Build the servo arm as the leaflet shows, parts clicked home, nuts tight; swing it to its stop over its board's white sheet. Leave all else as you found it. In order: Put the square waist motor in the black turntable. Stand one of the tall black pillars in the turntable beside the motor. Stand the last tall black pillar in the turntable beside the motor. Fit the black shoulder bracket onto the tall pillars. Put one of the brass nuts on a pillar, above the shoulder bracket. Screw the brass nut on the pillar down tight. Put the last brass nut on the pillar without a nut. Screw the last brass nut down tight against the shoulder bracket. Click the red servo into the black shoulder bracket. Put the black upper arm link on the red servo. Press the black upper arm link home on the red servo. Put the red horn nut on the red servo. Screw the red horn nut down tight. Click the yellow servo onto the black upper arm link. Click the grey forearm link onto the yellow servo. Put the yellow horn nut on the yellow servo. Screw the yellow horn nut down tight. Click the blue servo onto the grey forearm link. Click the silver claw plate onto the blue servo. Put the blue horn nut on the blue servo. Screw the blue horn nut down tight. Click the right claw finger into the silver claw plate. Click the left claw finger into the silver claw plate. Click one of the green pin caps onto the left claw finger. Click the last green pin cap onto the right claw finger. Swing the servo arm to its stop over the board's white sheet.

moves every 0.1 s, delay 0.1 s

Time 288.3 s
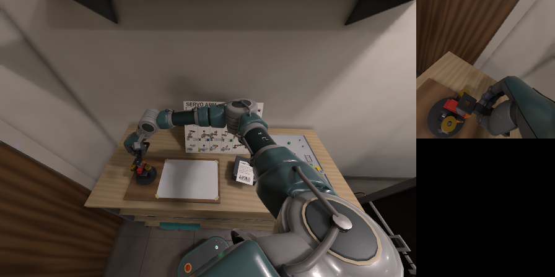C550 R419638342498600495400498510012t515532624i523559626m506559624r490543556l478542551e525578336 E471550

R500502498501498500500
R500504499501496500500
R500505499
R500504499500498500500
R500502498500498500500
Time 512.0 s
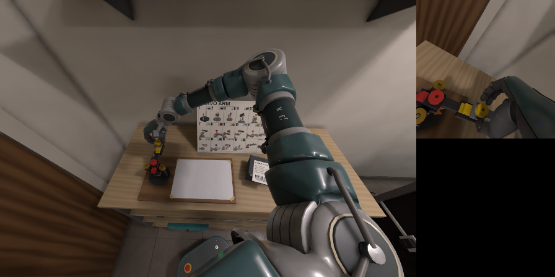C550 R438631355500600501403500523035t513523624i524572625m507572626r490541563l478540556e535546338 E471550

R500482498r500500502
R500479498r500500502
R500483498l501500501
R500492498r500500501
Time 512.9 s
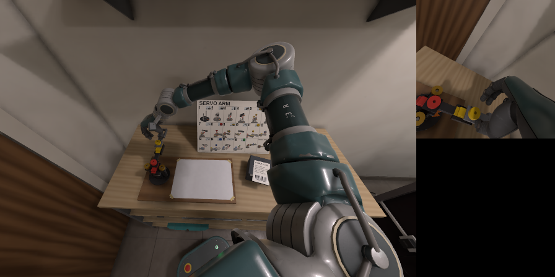C550 R438622355500600501403500523034t514522625i524571625m507572626r490541566l478539559e537543337 E471550

B490483500
B485474500
B481467500
B477461500
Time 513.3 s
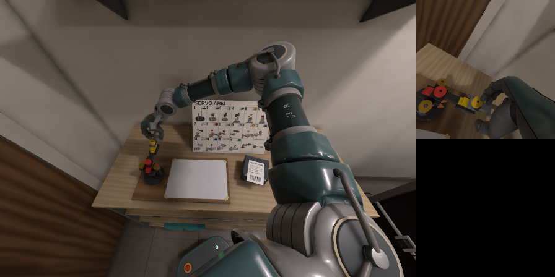C550 R439622355500600501403500523034t514522625i524571625m507572626r490541566l478539559e536542337 E471550

B474456500
B472452500
B471451500
B471451500
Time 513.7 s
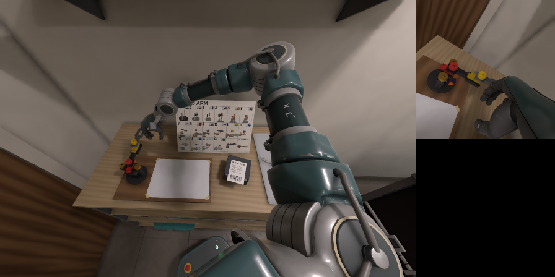C550 R439622355500600501403500523034t514522625i524571625m507572626r490541566l478539559e534542337 E471550

B472452500
B473455500
B476459500
B479465501
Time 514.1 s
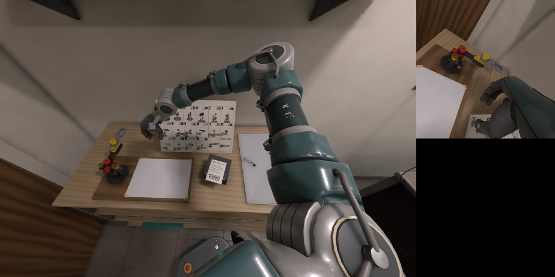C550 R438622355500600501403500523034t514522625i524571625m507572626r490541566l478539559e533542337 E471550

B484472501
B488480500
B493488500
hold
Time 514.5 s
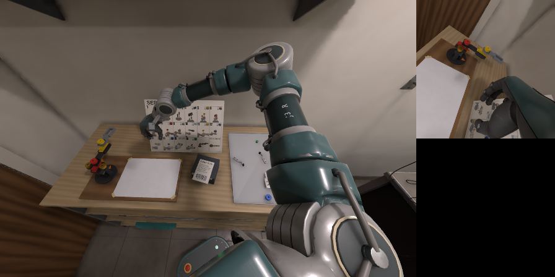C550 R437622355500600501403500523034t514522625i524571625m507572626r490541566l478539559e534543337 E471550

hold
R514501494500495500500t501499500i500501500 B500500500
R532503490500490500500t501494500i500506500m499506500
R546504487500486501500t500490500i500510500m499510500
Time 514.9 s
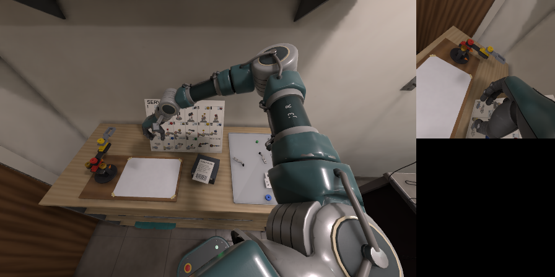C550 R443623353500600501402500518035t515522625i524572625m507572626r490541566l478539559e540543337 E471550

R550505485500484501500t500491500
R550506484500483500500
R549507484500482500500e547515485
R550507484499482500500
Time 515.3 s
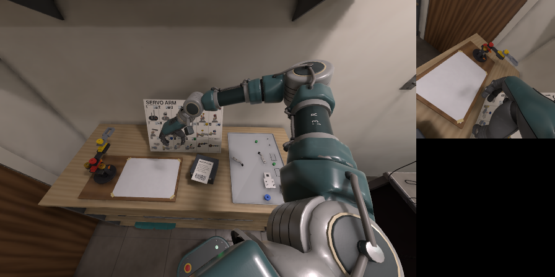C550 R463625348499600501400499494054t515513625i524581625m506581626r490541566l478539559e560550334 E471550

R551507484499482500500
R552507484500482500500
R551507484500483499500
R551507484499483499500e530506477
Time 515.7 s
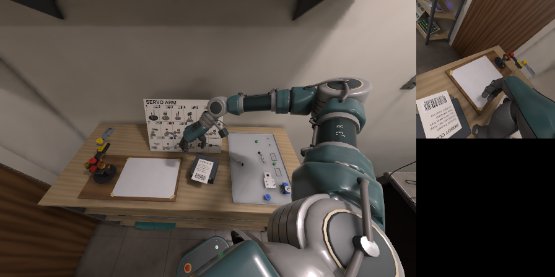C550 R486628342498600501405498468054t515512625i524581625m506582626r490541566l478539559e579556325 E471550

R551508484499482500500e528504478
R551508484499482500500
R551509484499482499500
R551508485499482499500
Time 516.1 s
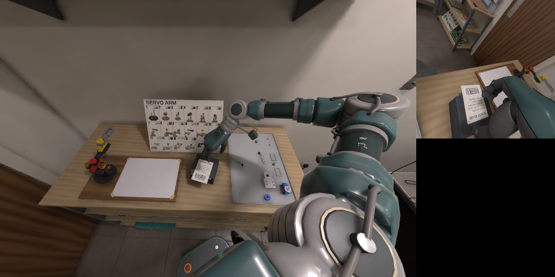C550 R508632335497600500417498444054t515512625i524581625m506582626r490541566l478539559e592558314 E471550

R552508485499482499500
R552509485499482499500
R552510485499483499500
R552510485500483499500
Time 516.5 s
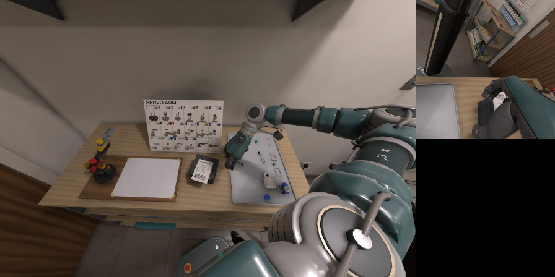C550 R531636329497600499435497424054t515512625i524581625m506582626r490541566l478539559e601560304 E471550

R552510485500482499500
R552511485499482499500
R551511485499483499500
R551512485499483499500e508501480
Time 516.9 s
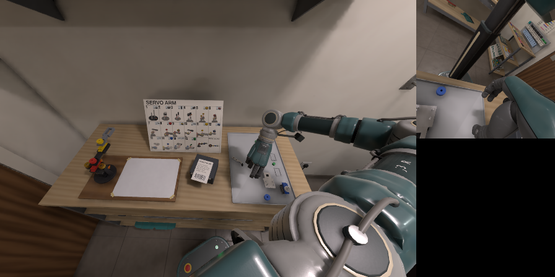C550 R554640323497600498457497410054t515512625i524581625m506582626r490541566l478539559e608560294 E471550

R551513485499482499500e507503481
R551514486499483499500e507501483
R549515486500484499500
R543517487500485498500
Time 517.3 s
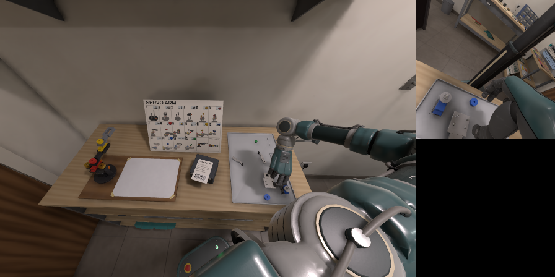C550 R576646317498600497480496402054t515512625i524581625m506582626r490541566l478539559e612560285 E471550

R536519488499487498500
R524521492499492499500
R512520496500496499500
R505512498500498499500
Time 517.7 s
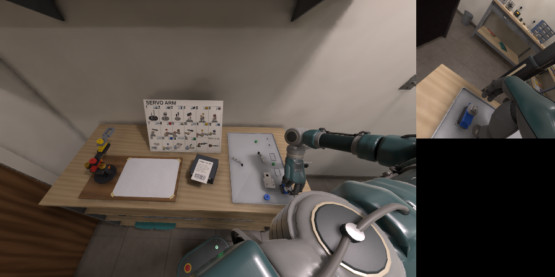C550 R589655313499600496496495400054t515512625i524581625m506582626r490541566l478539559e612559282 E471550

hold
hold
hold
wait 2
R498500501
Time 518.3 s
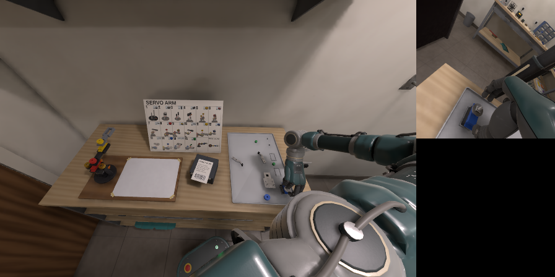C550 R590657313500600496497496400054t515512625i524581625m506582626r490541566l478539559e612559284 E471550

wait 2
R499499499
hold
R499500499
R500506499
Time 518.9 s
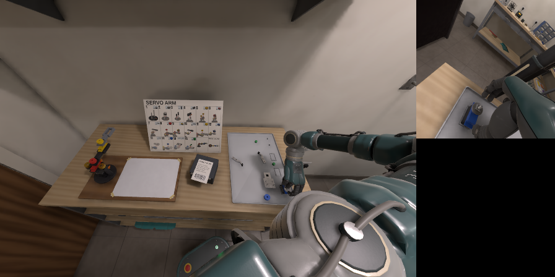C550 R590657313500600496497496400054t515512625i524581625m506582626r490541566l478539559e612559284 E471550

R501513499
R501515499
R501514499501501499500
R499508499
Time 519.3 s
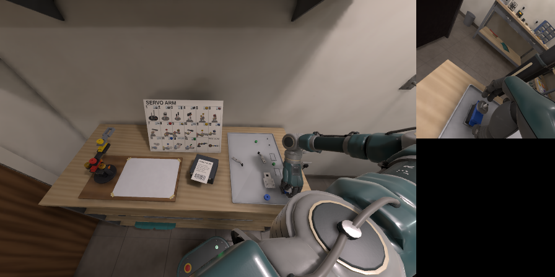C550 R590663313500600496497496400054t515512625i524581625m506582626r490541566l478539559e610560288 E471550

R499502498500500500500
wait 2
Rt500504500i500497500m500497499
R499501500t500510500i500492500m500491499
Rt500513500i500488500m500488500
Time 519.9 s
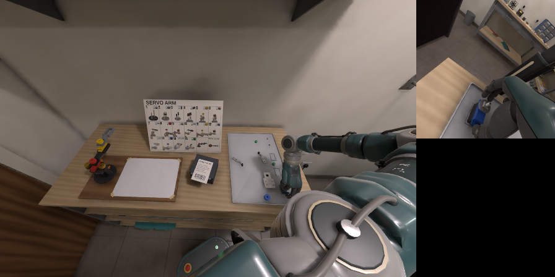C550 R590664313500600496496496400053t515513625i524581625m506581626r490541566l478539559e610560289 E471550

R500501499t500511500i500489500m500488500
R500501498t500504499i500499500m501500500
Rt501509498i499498499m500499498r500500498l501501498
R499502500t502517495i499495498m500496497r500500497
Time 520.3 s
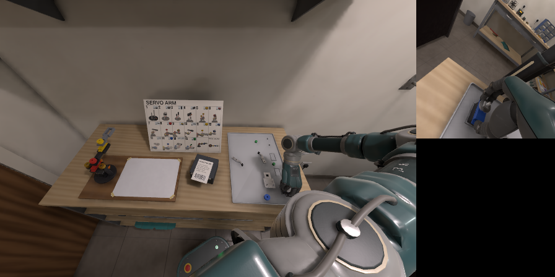C550 R590664313500600496496496400038t515520625i524572626m506572626r490541566l478539559e610560290 E471550

Rt502516496l501501497
Rt502516496i499491498m500491498r500500497
Ri499490498r500500497l500500498
R500500498l500500498
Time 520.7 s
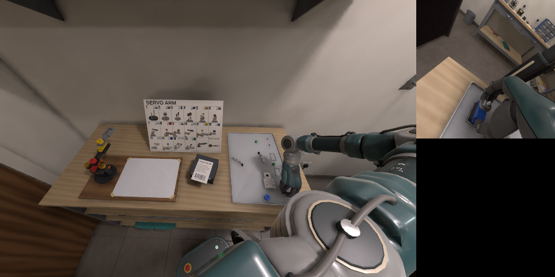C550 R590665314500600496496496400037t515522624i524574625m506573624r490541562l479540556e610560290 E471550

R500499498r500500497l500500498
R499496499
R499492499t502517497m500493499r500501497l500501498
R499486499
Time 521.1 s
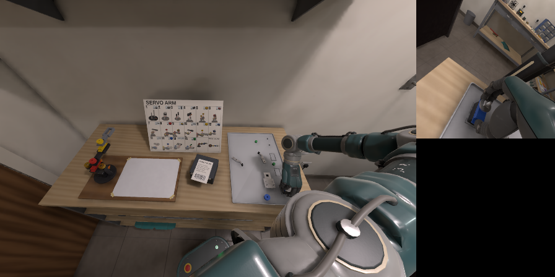C550 R590664313500600496497496400036t515521624i524573625m506572625r490541559l479540554e610560289 E471550

R497481500500502500500
R489476503500507500500t501517496r500501498l500501498
R479473508500514500500
R469474513500521500500
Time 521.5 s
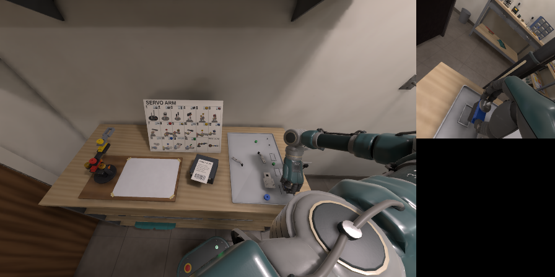C550 R587655315499600496489496401036t515522624i524573625m506572625r490542557l478541552e612559285 E471550

R462476517500525500500
R459478518500527500500
R461481516500527500500
R465485513501524501500
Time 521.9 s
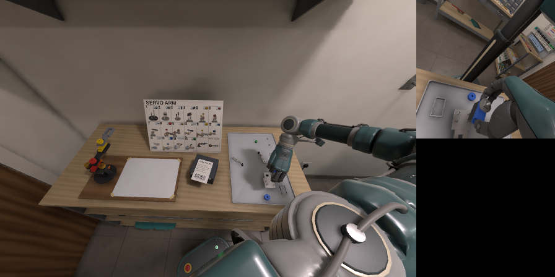C550 R571645322498600496453496412036t515522624i524573625m506572625r490542556l478542551e612559285 E471550

R471488511501519501500
R483493506500511500500
R494497502500504500500
hold
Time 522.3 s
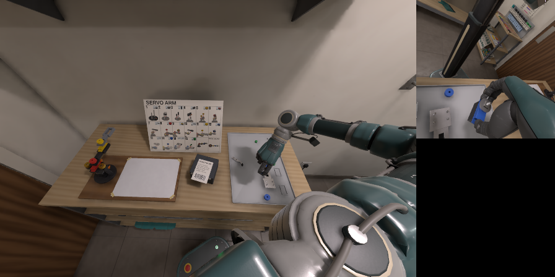C550 R561641326498600497434496425036t515522624i524573625m506572625r490542556l478542551e611559286 E471550

hold
R500500498
hold
R500500498
R500500498
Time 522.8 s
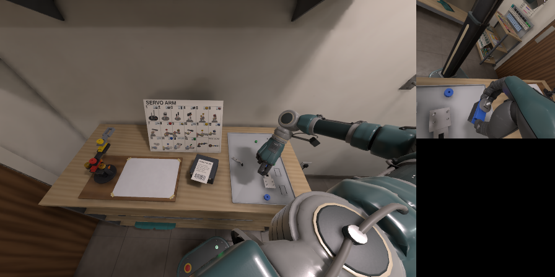C550 R561641326497600497434496425036t515522624i524573625m506572625r490542556l478542551e611559285 E471550

R500500498
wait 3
B503505500
B508513500
B513523500
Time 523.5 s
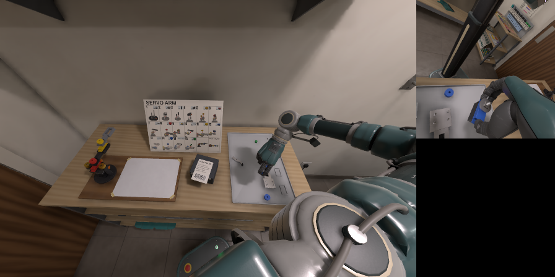C550 R561641326497600497434496425036t515522624i524573625m506572625r490542556l478542551e611559285 E471550

B518531500
B523539501
B527546501
B530551501
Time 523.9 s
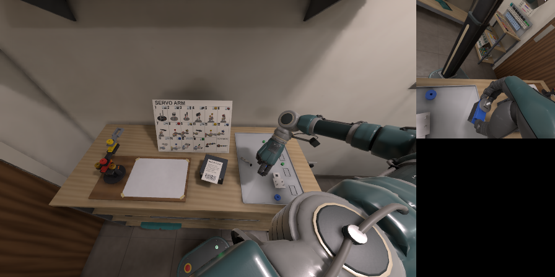C550 R561641325497600497434496425036t515522624i524573625m506572625r490542556l478542551e611559285 E471550

B533554500
B534556500
B534557500
B533557501
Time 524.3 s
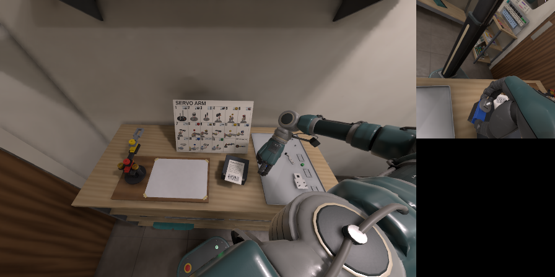C550 R561641326497600497434496425036t515522624i524573625m506572625r490542556l478542551e611559285 E471550

B532554501
B530551500
B527545500
B524539500
